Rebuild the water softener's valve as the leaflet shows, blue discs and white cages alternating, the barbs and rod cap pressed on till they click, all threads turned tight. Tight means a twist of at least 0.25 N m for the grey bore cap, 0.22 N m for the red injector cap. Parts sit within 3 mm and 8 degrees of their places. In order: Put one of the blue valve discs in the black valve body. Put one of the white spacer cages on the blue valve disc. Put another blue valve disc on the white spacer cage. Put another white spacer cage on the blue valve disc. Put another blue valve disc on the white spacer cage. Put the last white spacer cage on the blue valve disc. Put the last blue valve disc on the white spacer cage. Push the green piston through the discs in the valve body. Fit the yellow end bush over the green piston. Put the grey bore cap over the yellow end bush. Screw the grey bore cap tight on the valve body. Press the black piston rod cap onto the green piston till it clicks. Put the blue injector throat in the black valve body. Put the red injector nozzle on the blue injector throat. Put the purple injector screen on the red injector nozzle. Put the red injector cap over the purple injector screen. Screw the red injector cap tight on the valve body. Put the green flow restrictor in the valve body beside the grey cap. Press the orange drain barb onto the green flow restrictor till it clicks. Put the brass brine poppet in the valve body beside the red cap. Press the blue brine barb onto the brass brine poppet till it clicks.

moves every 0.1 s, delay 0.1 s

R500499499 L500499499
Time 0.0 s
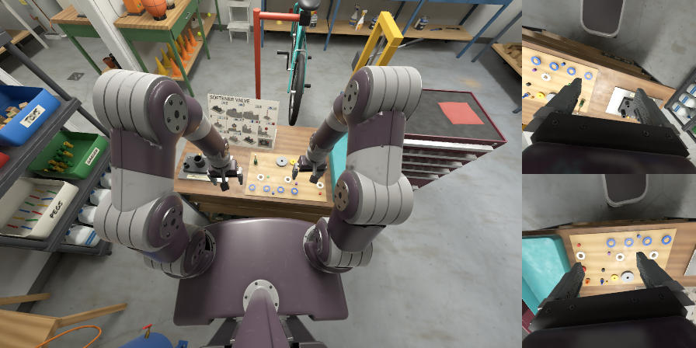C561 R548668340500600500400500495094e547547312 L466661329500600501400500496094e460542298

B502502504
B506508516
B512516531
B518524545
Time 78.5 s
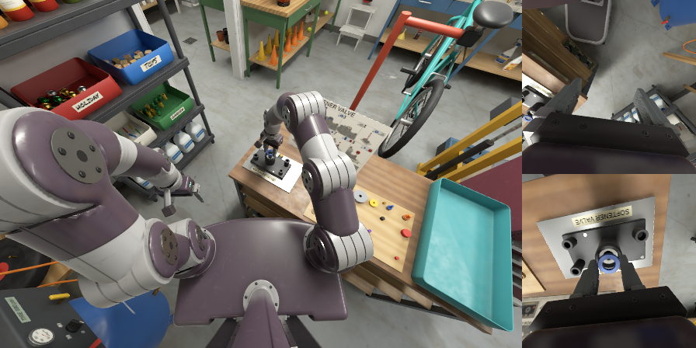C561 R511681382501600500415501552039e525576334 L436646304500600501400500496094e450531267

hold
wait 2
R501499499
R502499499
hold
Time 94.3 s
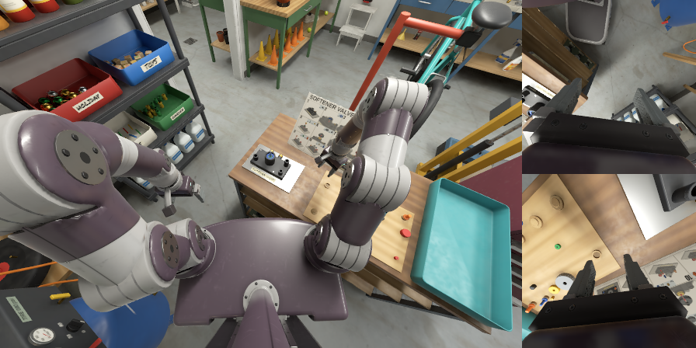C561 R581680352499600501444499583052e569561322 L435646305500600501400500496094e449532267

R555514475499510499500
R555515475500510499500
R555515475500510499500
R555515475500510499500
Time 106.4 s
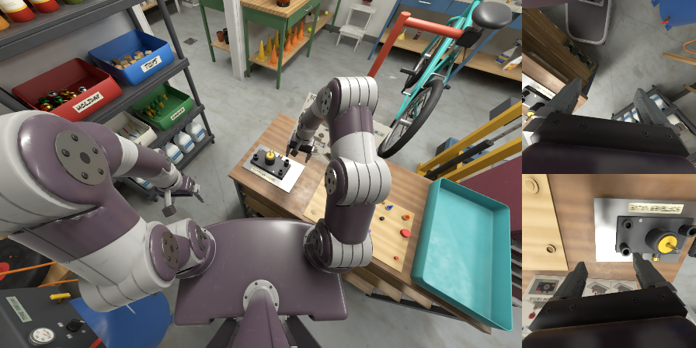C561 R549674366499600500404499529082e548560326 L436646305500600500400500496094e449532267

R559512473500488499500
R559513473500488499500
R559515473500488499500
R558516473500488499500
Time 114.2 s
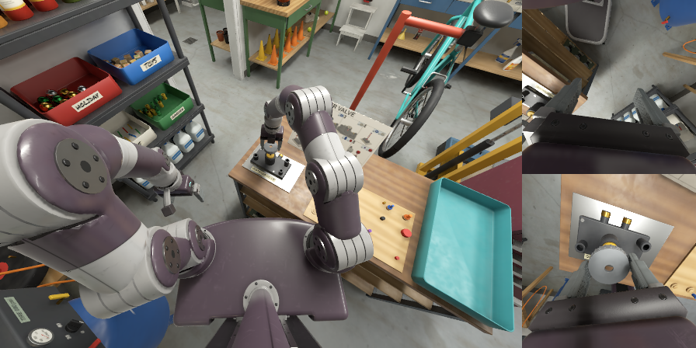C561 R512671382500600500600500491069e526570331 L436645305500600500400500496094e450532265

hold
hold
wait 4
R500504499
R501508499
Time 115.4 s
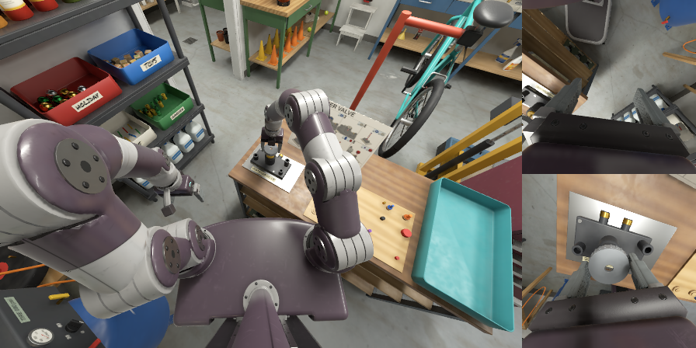C561 R512676382500600500600500491069e526573332 L436645305500600500400500496094e450532265

R500519499
R501519499
R501514499
R501508498
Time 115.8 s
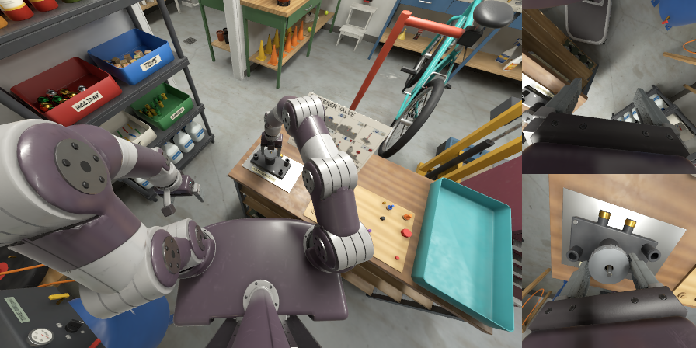C561 R512685382500600499600500491069e525578335 L436645305500600501400500496094e451532265

R500503499
hold
hold
hold
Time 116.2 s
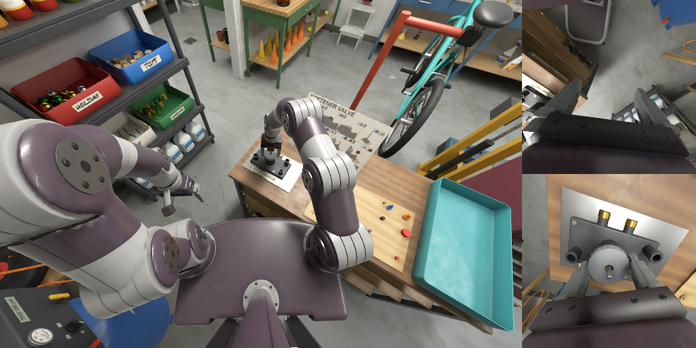C561 R512686382500600500600500491069e525580335 L436645305500600501400500496094e450532265

R501501499500524500500
R500501499500548500500
R500501499500558500500
R500501499500558500500
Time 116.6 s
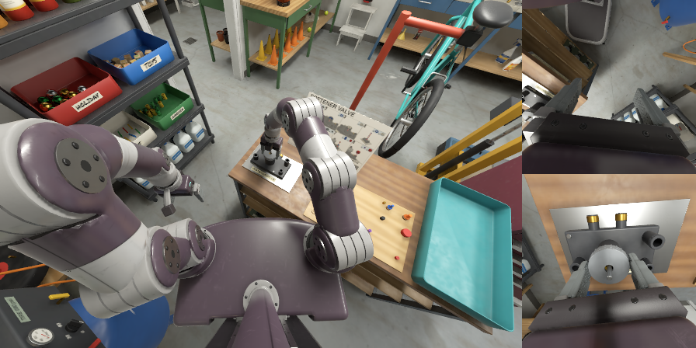C561 R512686383500600500586500449069e525580335 L436645305500600501400500496094e450532266

R500501499500558500500
R500501499499559500500
R500501499499559500500
R500501499499559500500
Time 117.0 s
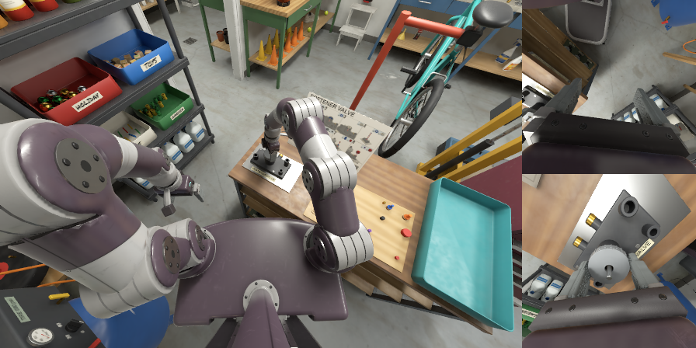C561 R512686383500600501517501401069e525580335 L436645305500600501400500496094e450532266

R500501499499559500500
R500501499499559500500
R500501499499559500500
R500501499499558501500
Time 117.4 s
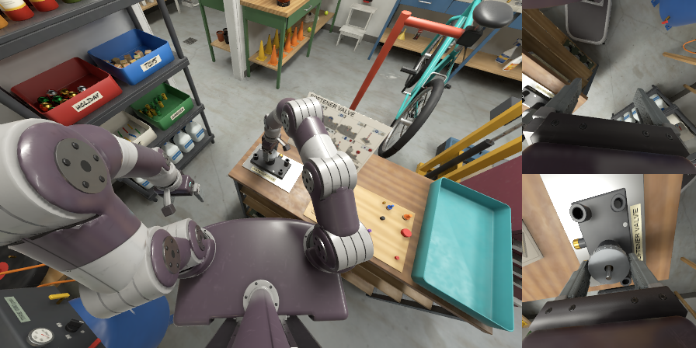C561 R512686383501600501428501431069e525580335 L436645305500600501400500496094e450532266

R500501499499558501500
R500501499499559501500
R500501499499559501500
R500501499499559501500
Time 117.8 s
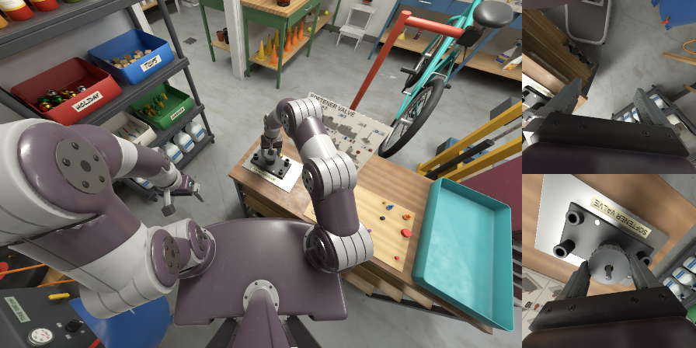C561 R512686382501600500400501499069e525580335 L436645305500600501400500496094e450532266

R500501499500559501500
R500501499500559500500
R500501499500559500500
R500501499500559500500
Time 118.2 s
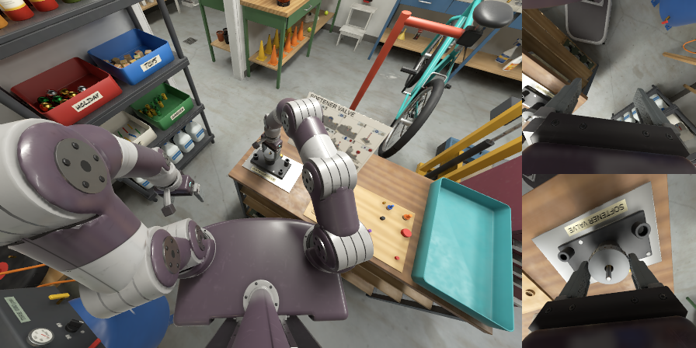C561 R511686382500600500443500582069e525580335 L436645305500600501400500496094e450532266

R500501499500558500500
R500501499500558500500
R500500499499559500500
R500500499499559500500
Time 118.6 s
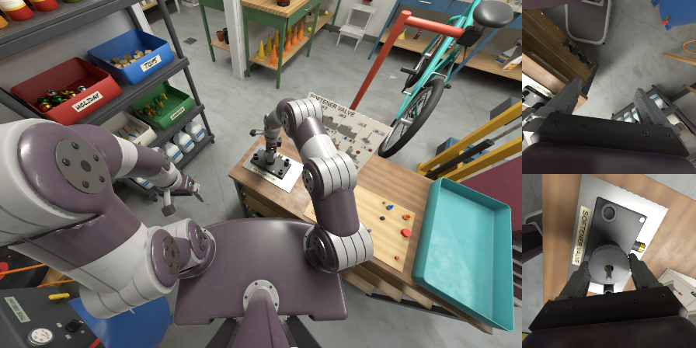C561 R511686382500600500515500599069e525580335 L436645305500600501400500496094e450532266

R500500499499559500500
R500500499499555500500
R500500499500534501500
R500500499500513501500
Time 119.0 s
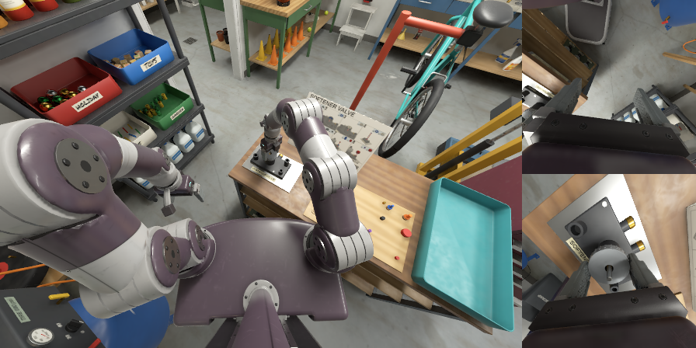C561 R512686382500600500583499555069e525580335 L436645305500600500400500496094e450532265

hold
hold
R500500499499500500511
hold
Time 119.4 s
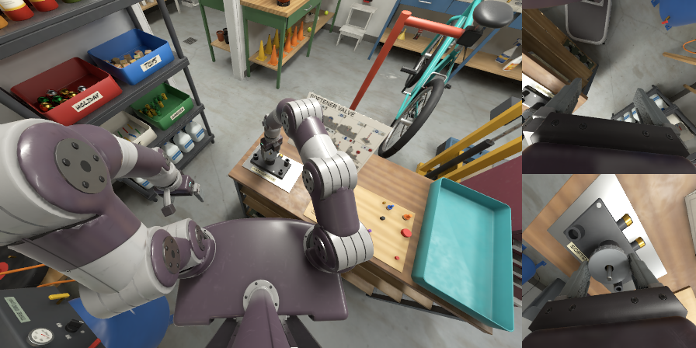C561 R512686382500600500585499553071e525580335 L436645305500600501400500496094e450532265

R500500499500500501500
hold
R501499499500496500500
R501499499500475500500
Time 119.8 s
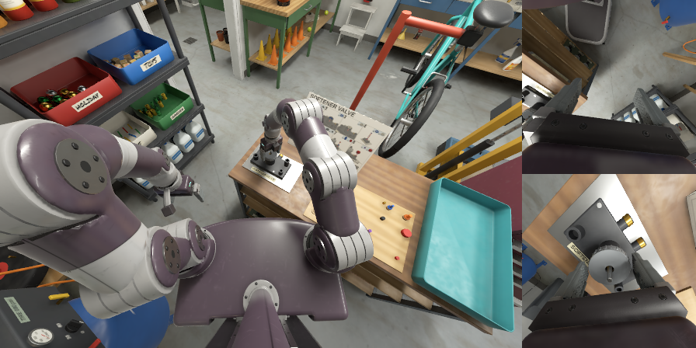C561 R511687382500600500584500554080e525581335 L436645305500600500400500496094e451532265

R500499499501453501500
R500499499501443501500
R501499499500441500500
R501499499500440500500
